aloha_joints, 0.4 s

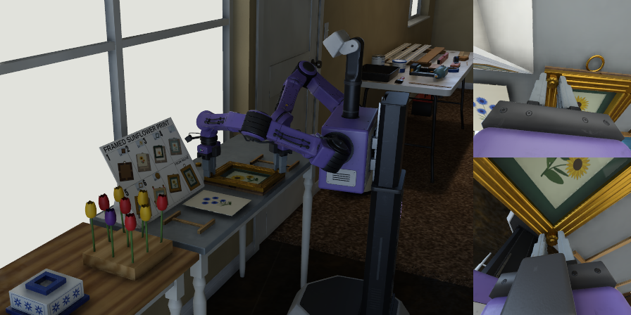R joints 128 15 70 120 98 78 -160, 315 20 46, 0 0 -100, 77 -64 0, 24. L joints 119 28 55 83 92 91 2, 567 158 46, -1 0 -100, -23 -97 0, 24. Torso joints 570. Base. Camera -247 2170 881, 31 -89 -34, -94 -33 0
[2.084, 0.494, 0.967, 1.446, 1.609, 1.583, 0.043, 0.26, 2.234, 0.254, 1.225, 2.094, 1.704, 1.369, -2.798, 0.26, 0.570, 0.000, 0.000, 0.000]

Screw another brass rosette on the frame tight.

[2.077, 0.496, 0.974, 1.448, 1.595, 1.584, -0.799, 0.13, 2.268, 0.241, 1.196, 2.094, 1.750, 1.329, -1.957, 0.13, 0.571, 0.000, 0.000, 0.000]
